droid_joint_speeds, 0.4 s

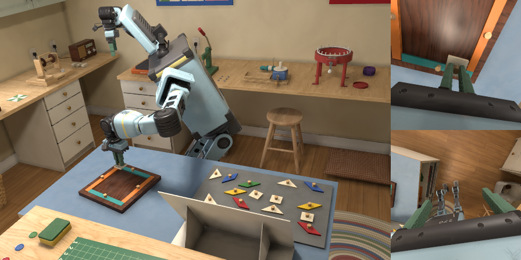R joints 156 38 -82 99 -52 115 -109, 391 -185 447, 0 0 -100, 0 -100 0, 110. L joints -38 97 55 123 -93 80 93, 381 411 79, -1 1 -100, 80 -59 -1, 13. Torso joints 401. Base. Camera 110 1813 971, -6 -87 -48, -99 11 -8

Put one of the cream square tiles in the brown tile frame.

[0.00, 0.00, 0.00, 0.00, 0.00, 0.00, 0.00, 0.00, -0.26, 0.16, 0.04, -0.11, -0.07, -0.21, 0.06, 1.00, -0.001, 0.000, 0.000, 0.000]
